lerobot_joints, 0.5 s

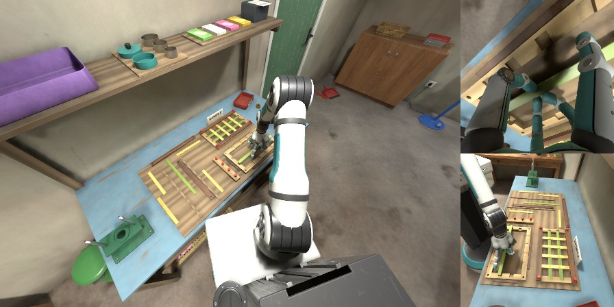R joints 19 49 96 0 35 -48, 587 -182 50, 0 0 -100, 88 48 0, 16, tips 0 -15 132, 93 -30 143, 10 13 131, -9 13 132, -97 -32 142. Torso joints 785. Base. Camera 13 166 881, 56 -16 -82, -27 -96 0
{"j1.pos": 19.1, "j2.pos": 49.4, "j3.pos": 95.8, "j4.pos": -0.2, "j5.pos": 34.6, "j6.pos": -47.8, "grip.pos": 10, "thumb_x.pos": 0.0, "thumb_y.pos": -15.4, "thumb_z.pos": 132.4, "index_x.pos": 93.3, "index_y.pos": -30.3, "index_z.pos": 142.9, "middle_x.pos": 9.6, "middle_y.pos": 13.5, "middle_z.pos": 131.4, "ring_x.pos": -9.1, "ring_y.pos": 12.7, "ring_z.pos": 132.0, "little_x.pos": -97.2, "little_y.pos": -31.5, "little_z.pos": 141.8, "t1.pos": 784.6, "forward.pos": 0.0, "left.pos": 0.0, "turn_left.pos": 0.0}

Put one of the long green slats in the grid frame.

{"j1.pos": 18.8, "j2.pos": 50.2, "j3.pos": 95.7, "j4.pos": -0.2, "j5.pos": 33.8, "j6.pos": -47.8, "grip.pos": 0, "thumb_x.pos": 0.0, "thumb_y.pos": -11.6, "thumb_z.pos": 129.4, "index_x.pos": 92.9, "index_y.pos": -30.3, "index_z.pos": 143.1, "middle_x.pos": 9.1, "middle_y.pos": 12.7, "middle_z.pos": 130.6, "ring_x.pos": -9.7, "ring_y.pos": 10.7, "ring_z.pos": 131.7, "little_x.pos": -101.8, "little_y.pos": -33.0, "little_z.pos": 138.2, "t1.pos": 784.6, "forward.pos": 0.0, "left.pos": 0.0, "turn_left.pos": 0.0}
